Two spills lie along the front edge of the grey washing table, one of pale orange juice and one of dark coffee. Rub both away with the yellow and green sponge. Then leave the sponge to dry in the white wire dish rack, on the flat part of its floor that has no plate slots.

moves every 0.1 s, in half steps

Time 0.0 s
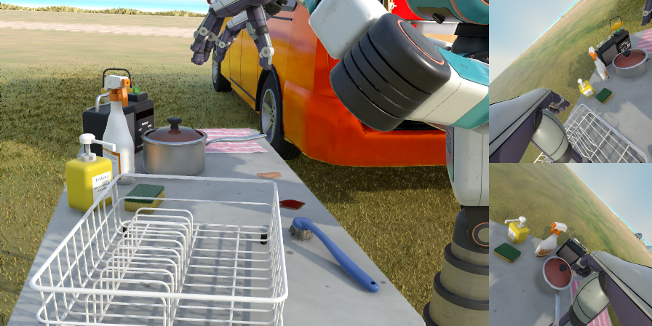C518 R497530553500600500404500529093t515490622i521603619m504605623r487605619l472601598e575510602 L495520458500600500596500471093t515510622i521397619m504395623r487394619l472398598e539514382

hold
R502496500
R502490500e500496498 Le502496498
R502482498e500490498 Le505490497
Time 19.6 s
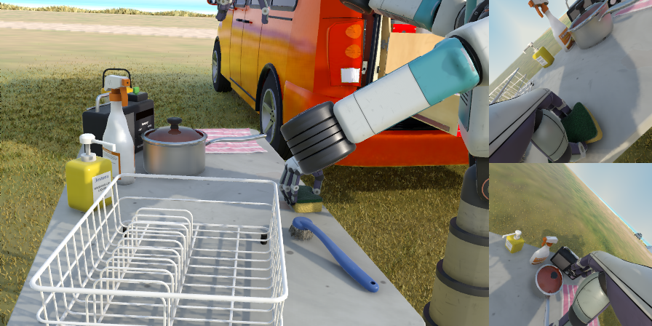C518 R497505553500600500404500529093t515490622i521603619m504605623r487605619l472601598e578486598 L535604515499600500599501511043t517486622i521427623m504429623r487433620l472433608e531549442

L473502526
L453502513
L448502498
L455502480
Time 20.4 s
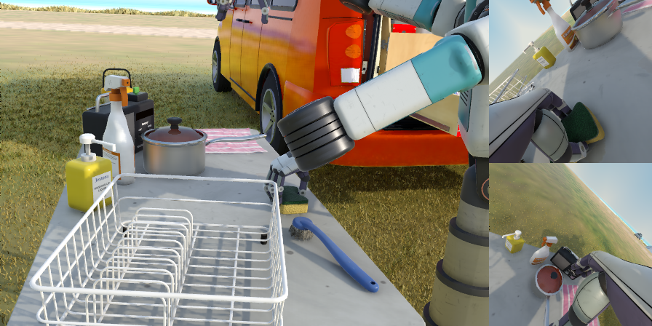C518 R497505553500600500404500529093t515490622i521603619m504605623r487605619l472601598e578486598 L528604512500600500599500511043t518486622i521427623m504429623r487433620l472433608e529546436

L554504505
L547504520
L528504529
L499502530e499498530
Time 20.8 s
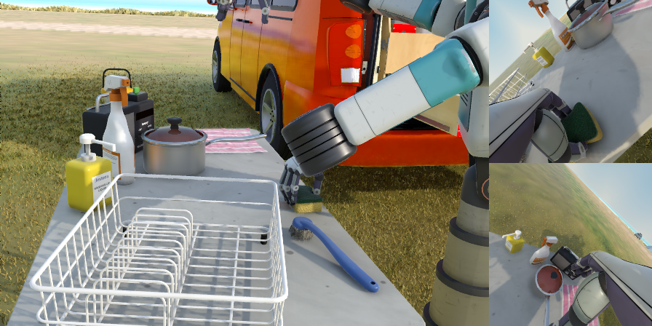C518 R497505553500600500404500529093t515490622i521603619m504605623r487605619l472601598e578486598 L535604516500600500599500511043t517486622i521427623m504429623r487433620l472433608e531549441

L475502526e493490519
L455502515e492486501
L446502497e490484484
L455502480e492486472
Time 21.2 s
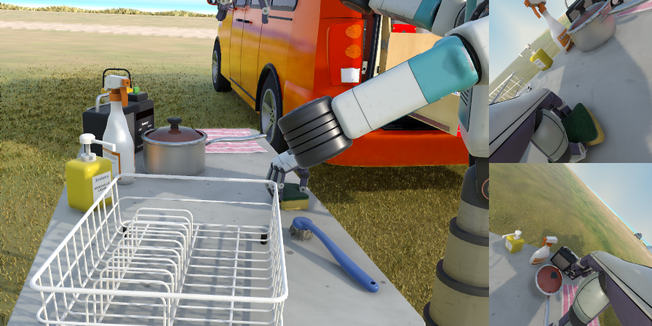C518 R497505553500600500404500529093t515490622i521603619m504605623r487605619l472601598e578486598 L526604517500600500599500510043t517486622i521428623m504429623r487433620l472433608e530546442

L470502475e495490471
L484502485
L493502495
hold
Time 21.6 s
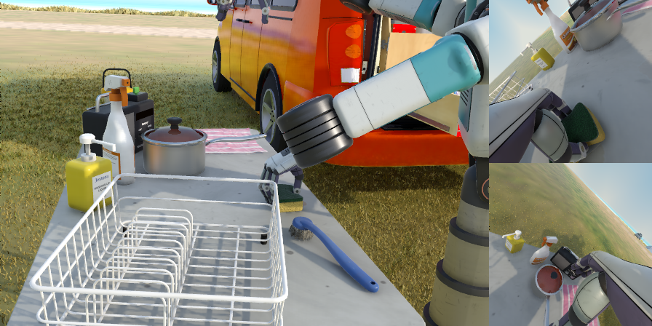C518 R497505553500600500404500529093t515490622i521603619m504605623r487605619l472601598e578486598 L523604515500600500599500510043t518486623i521428623m504429623r487433620l472433608e529545438

hold
L497488495
L496472489
L495450483500502500500
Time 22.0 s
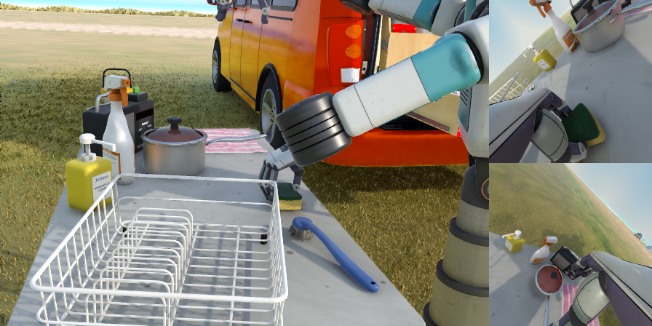C518 R497505553500600500404500529093t515490622i521603619m504605623r487605619l472601598e578486598 L523600513500600500599500510043t518486623i521427623m504429623r487433620l472433608e528544437

L492432472
L488424460500502500500e483456455
L484426449500504500500e487450443
L481426442500504500500e493450434
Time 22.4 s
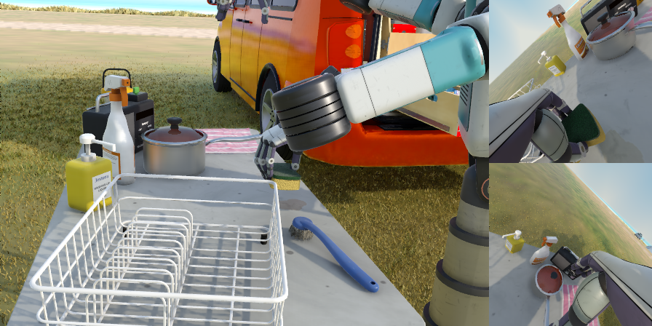C518 R497505553500600500404500529093t515490622i521603619m504605623r487605619l472601598e578486598 L519583503500600500600500508043t518486623i521427623m504429623r487433620l472433608e525535427

L482426436500504498500
L481432430
L478442423500502500500
L477454417500504500500
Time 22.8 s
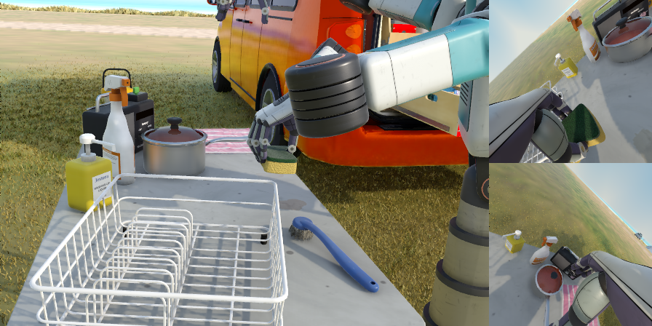C518 R497505553500600500404500529093t515490622i521603619m504605623r487605619l472601598e578486598 L515570487500600501600500505043t518486623i521427623m504429623r487433620l472433608e527525409

L476464413e538456403
L474478411498502500500
L473490406498504500500
L473500404
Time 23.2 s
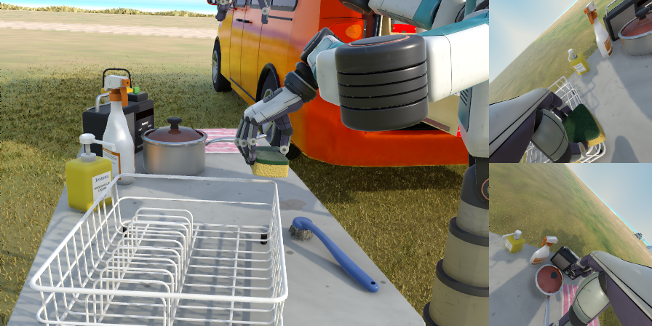C518 R497505553500600500404500529093t515490622i521603619m504605623r487605619l472601598e578486598 L509566466500600500600500503043t518486623i521427623m504429623r487433620l472433608e538517387

L473504404500502498500
L473504406500502500500
L473502406500502500500
L473502404500504500500
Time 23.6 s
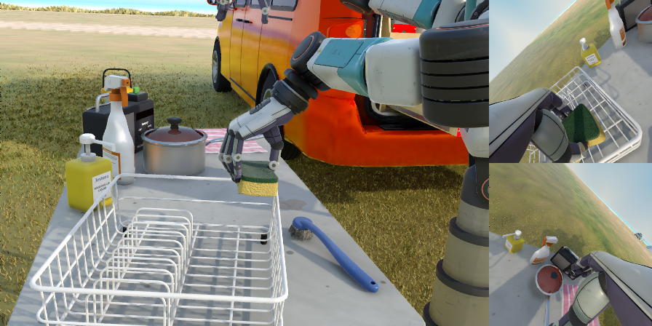C518 R497505553500600500404500529093t515490622i521603619m504605623r487605619l472601598e578486598 L503566445501600500600499501043t518486623i521427623m504429623r487433620l472433608e556511370

L473504404
L474504411500502500500
L476502421500502500500
L481502440
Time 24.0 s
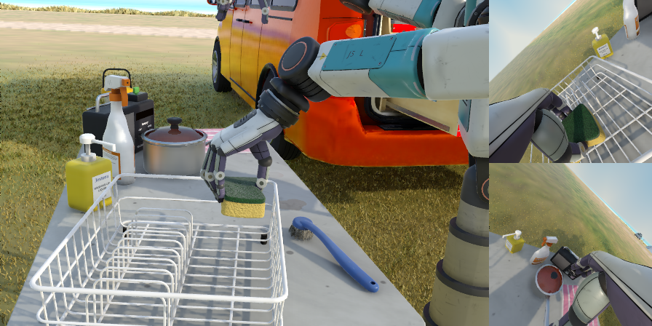C518 R497505553500600500404500529093t515490622i521603619m504605623r487605619l472601598e578486598 L497567426501600500600499499043t518486623i521427623m504429623r487433620l472433608e571505361

L488500460
L495500481500502500500
hold
hold
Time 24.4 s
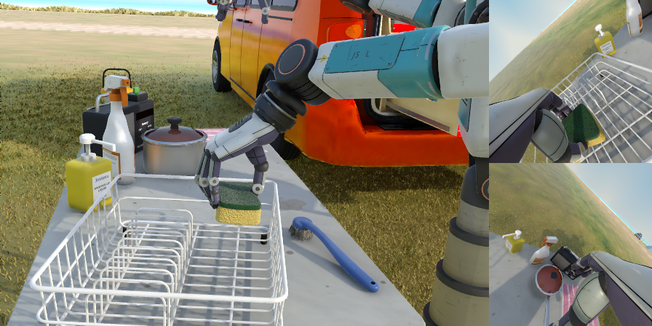C518 R497505553500600500404500529093t515490622i521603619m504605623r487605619l472601598e578486598 L496568423501600500600499498043t518486623i521427623m504429623r487433620l472433608e574504360

hold
hold
L500514500
L500534500500500502500
